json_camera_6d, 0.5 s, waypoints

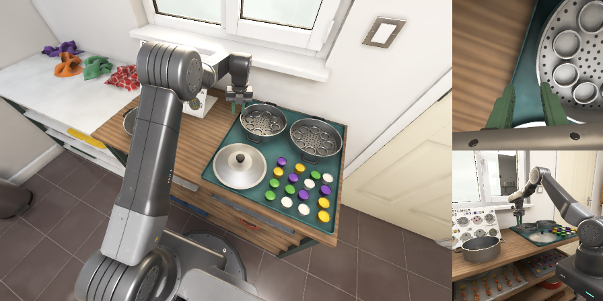R 55 -183 829, 0 59 80, 100 2 -2, 30. Base. Camera 1446, 0 -59 -81
{"arm": {"position": [0.055, -0.183, 0.829], "rotation": [0.027, -0.804, 0.593, 1.000, 0.022, -0.016], "gripper": 0.030}, "base": [0.000, 0.000, 0.000]}

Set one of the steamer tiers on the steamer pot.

{"arm": {"position": [0.071, -0.179, 0.848], "rotation": [0.045, -0.803, 0.594, 0.999, 0.037, -0.025], "gripper": 0.030}, "base": [0.000, 0.000, 0.000]}
